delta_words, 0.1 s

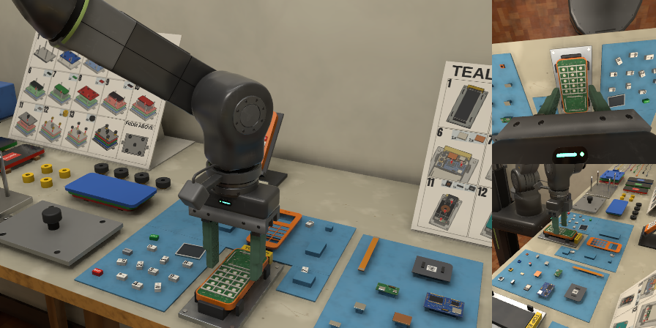R -12 408 593, 0 100 1, -90 0 43, 56. Camera 454, 0 40 92, 100 -1 0

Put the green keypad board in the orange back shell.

R up 3 tipnear 1
